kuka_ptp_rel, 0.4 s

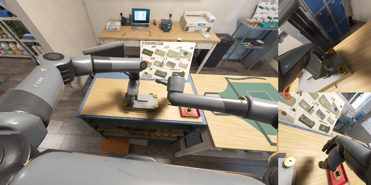R joints 54 61 -79 122 30 -87 113, 537 -163 116, 1 1 -100, 85 -52 0, 36, tips 17 21 123, 26 73 124, 6 73 124, -13 40 66. L joints 77 39 -87 83 118 -91 -123, 487 95 87, 0 0 -100, 100 4 0, 46, tips 17 -15 124, 26 -78 125, 6 -78 125, -13 -40 66. Torso joints 747. Base. Head 6 53. Camera 124 8 644, 60 6 -80, 10 -99 0

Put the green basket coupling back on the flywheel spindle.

R: PTP_REL {A1 0.08, A2 -0.08, A3 0.02, A4 0.07, A5 0.04, A6 -0.20, A7 0.03}
R: GRIP(36.1)
L: PTP_REL {A1 3.60, A2 5.75, A3 0.74, A4 5.23, A5 3.50, A6 -2.31, A7 0.92}
L: GRIP(46.2)
